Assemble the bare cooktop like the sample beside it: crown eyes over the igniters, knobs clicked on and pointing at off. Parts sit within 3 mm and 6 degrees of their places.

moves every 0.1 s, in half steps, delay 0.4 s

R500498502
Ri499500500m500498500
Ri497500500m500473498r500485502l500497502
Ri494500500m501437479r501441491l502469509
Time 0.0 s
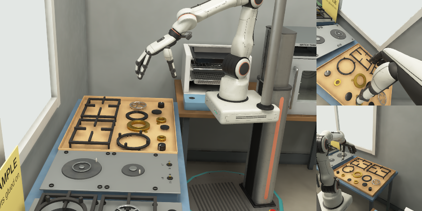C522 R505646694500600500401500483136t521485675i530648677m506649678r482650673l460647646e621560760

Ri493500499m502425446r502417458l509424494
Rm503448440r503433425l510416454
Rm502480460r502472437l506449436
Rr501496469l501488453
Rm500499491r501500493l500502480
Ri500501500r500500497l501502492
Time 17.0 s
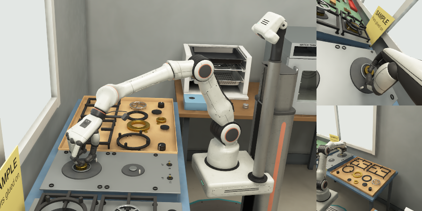C522 R435707588494600494435492424000t524554655i526579657m509564589r486561580l468560572e550624657

Rt501508497
Rt501504498i501495497
Rt500499500i500501500
hold
R502498502t500498500i500502500
Rt500497500i500503500
Rt500496500i499504500
Rt500495500i499506499m500498507r500500504l500500503
Rt500497500m500497510r500499506l501497507
Ri500502500m500498511r500495507l502495506
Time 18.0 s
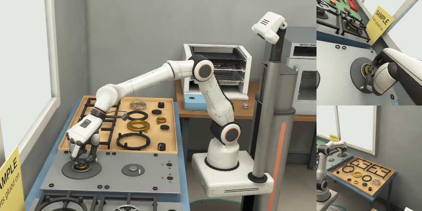C522 R435707588494600494435492424000t524552655i526580657m509564589r486561580l468560572e550624657

Rm500500504r500497507l501498506
R502488502m500500503r500501505l500501504
R502474502m500500503r500501505l500501504
R502460502
R500456502m500501503
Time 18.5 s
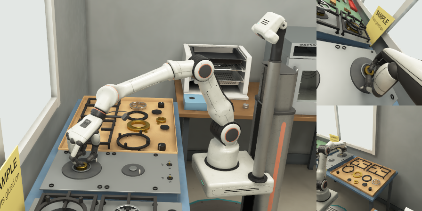C522 R435707588494600494435492424005t524547654i525587657m509561599r486559586l469556578e551624657

R500458502m499501503r500499501l501499501
R502468502
R502480502
hold
hold
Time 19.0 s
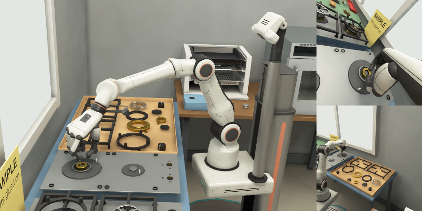C522 R435700588494600494435492424005t524547655i525587657m509561603r486558593l469556584e552623657

hold
Rt500499502i499502503
Rt501487513i497516515
Rt500468522i496539521
Rt500451518i497552513
Rt497453506i500535503
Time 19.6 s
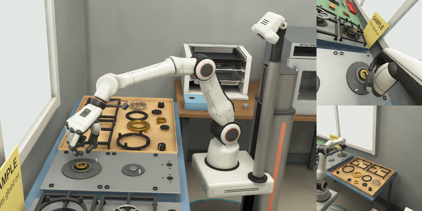C522 R435696588494600494435492424006t524547655i525587657m508562605r486557594l470556585e552623657

Ri501519497
hold
hold
hold
hold
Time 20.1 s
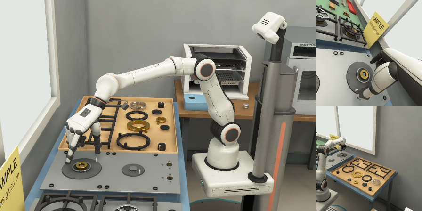C522 R435696588494600494435492424090t523491677i521643678m508562606r486557594l470556585e552623657

R513498519t500508501i500490502
R529498542500498498500t500514501i500484501
R544496563500496498500t500515501i500485501
R553498579502494500500t500512500i500489500
R560498588502494498500t500512500i500488500
R562498590502494498500t500512500i500488500
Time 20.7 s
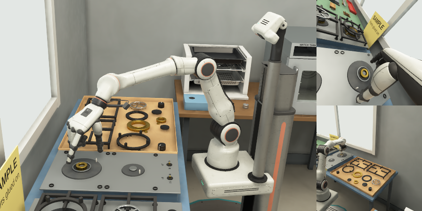C522 R437696591494600494435492424090t522490676i522641678m508562606r486557594l470556585e553623658

R564500592504494496500t500512500i500488500
R564500592504494496500t500510500i500488500
R562500592504492496500t500510500i500489500
R562498592504492496500t500510500i500495500
R562500592504494496500t500499500
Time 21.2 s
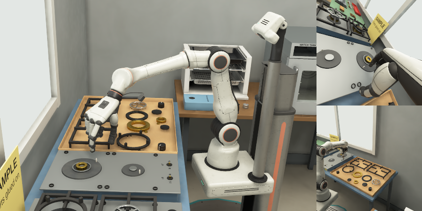C522 R452696613494600494439492421057t522512677i522619678m508562606r486557594l470555585e569617667

R564502592504494496500t500504499i500492499m501500498r500500498l500500498
R564502592504494496500t499503500i499498500m501500500r499500500l501500500
R562500592504492496500t500506500i500496500m500500499r499500500l501500500
R562502592504492496500t500501500i500503500m500500501r500500501l500500501
R562504592506494494500i500502500
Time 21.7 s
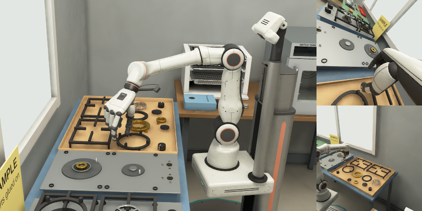C522 R469696638496600495444493418041t522522677i522608678m508562606r486557594l470555584e586614671

R562504592506494494500m500500501
R562504590504494494500
R562506592504494494500
R560508592506492496500
R562510592506492496500
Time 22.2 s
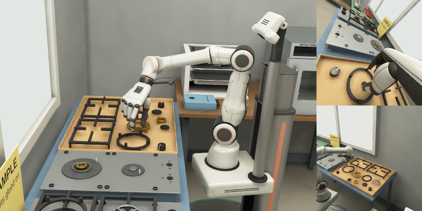C522 R487697663496600496449495414036t521527676i522606678m509562605r486557593l470555584e598615669

R562514592504494494500
R560520590504494494500
R558528586506494494500
R547542571506494494500
R533556550
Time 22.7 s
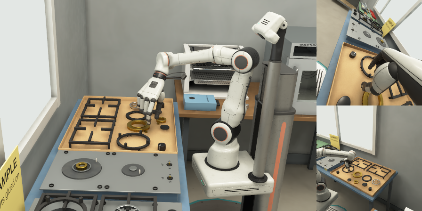C522 R504699687497600498454497411036t521527676i522606678m509562605r486557594l470555584e600616664

R518556529
R507542510
R502522502
hold
R500500500
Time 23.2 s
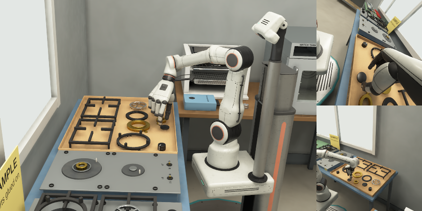C522 R516710706499600499457499410036t521526676i522606678m509562605r486557594l470555584e593615666

hold
hold
hold
hold
R500500498
hold
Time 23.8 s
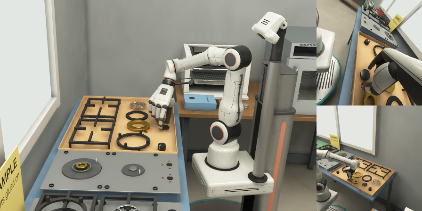C522 R517714706500600500458500409036t521526676i522606678m509562605r486557594l470555584e591615667

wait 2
R504506498
R508514495500502500500
R506516496
R502512498
R502510500
Rt500505500i500496500
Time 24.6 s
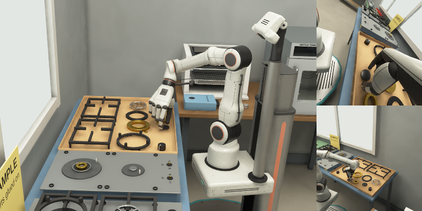C522 R517715706500600500457500410036t521526676i522606678m509562605r486557594l470555584e592615667

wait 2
R500510500t500505500i500495500
hold
Rt500506500
R500510500i500494500
Rt500506500
Rt500506500i500494500
Rt500506500i500493500
Rt500507499i500492499
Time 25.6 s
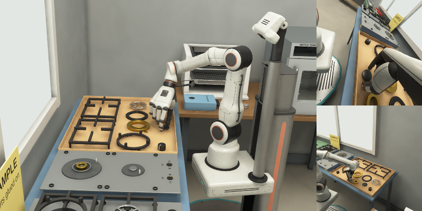C522 R518716705500600500457500410034t521528677i521605678m509562605r486557594l470555584e592615667

Rt500507499i500491499
Ri500491499
hold
Rt501505500
Ri501492500
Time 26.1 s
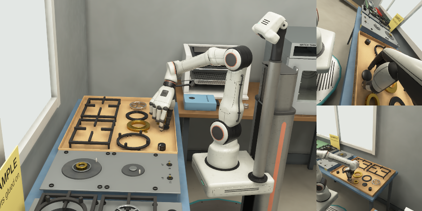C522 R518716705500600500457500410027t521533677i521602679m509562605r486557594l470555584e592615667

Rt501501500i501497500
Rt500504499i501493499m500500499
Rt501508498i502489497m500500496r500500496l501501497
Rt501512497i502486496m500499495l501501496
Ri502487497m500500495r500500496
Rm500500495r500500496l501501496
Ri501488498m500500496r500500496
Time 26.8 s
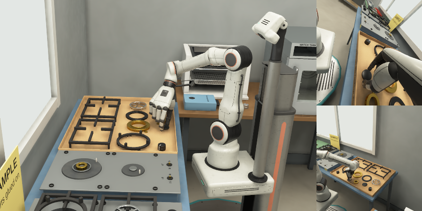C522 R518716705500600500457499410024t521535677i521598679m509562604r486557593l470556584e592615667

Rm500500496r500501496l500501497
Rm500500496r500501496l500501497
R500498500m500500496r500501496l500501497
R500476500m500501496r499501496l500501497
R489450493500502500500
